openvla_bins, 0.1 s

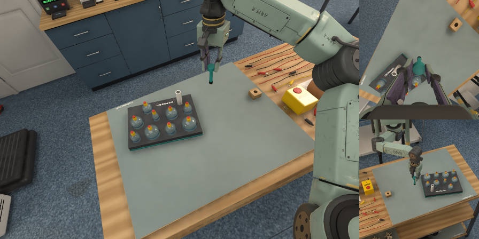R 114 -195 611, 12 57 82, 85 36 -37, 28. Base. Camera 624, -11 -56 -82

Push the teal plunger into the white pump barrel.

110 129 126 128 128 128 1 128 128 128
